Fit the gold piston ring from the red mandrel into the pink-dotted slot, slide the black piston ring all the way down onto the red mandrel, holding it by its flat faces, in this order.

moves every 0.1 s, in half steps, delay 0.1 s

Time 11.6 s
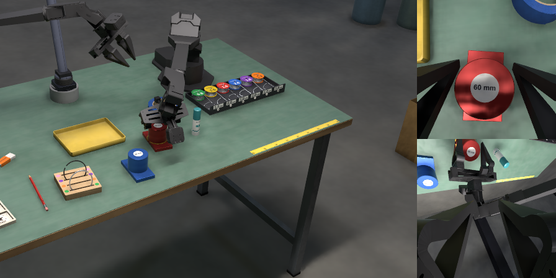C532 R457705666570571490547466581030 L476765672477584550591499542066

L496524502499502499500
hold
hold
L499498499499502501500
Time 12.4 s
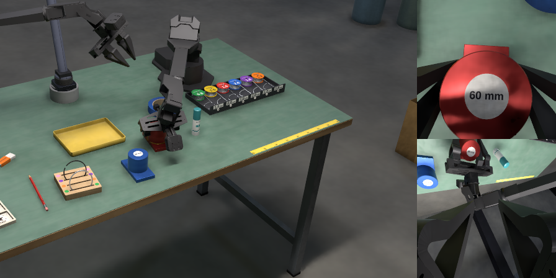C532 R457705666570571490547466581030 L475771672478584550591499542066

L503510491496500502500
L508506483
L512500478
L513496474
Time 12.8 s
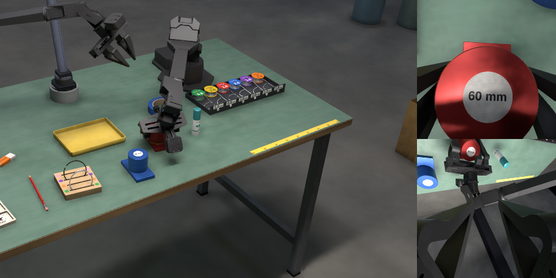C532 R457705666570571490547466581030 L475773672478584550591499541066

L510494477
hold
hold
hold
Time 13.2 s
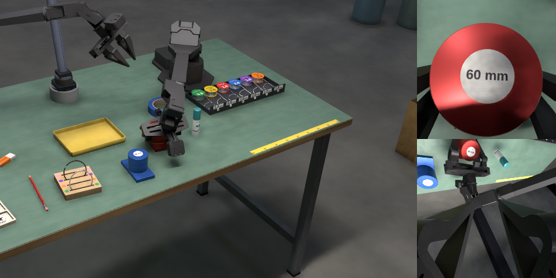C532 R457705666570571490547466581030 L477774669478584550591499542066

L501488493494500500497
L501482493
L500478492
hold
L500476492493498502500
hold
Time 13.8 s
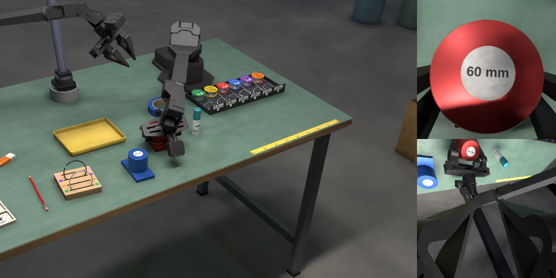C532 R457705666570571490547466581030 L477774669478584550591499541065

L500476492493498502495
hold
hold
L500450489490500502500
L499426486487500502500
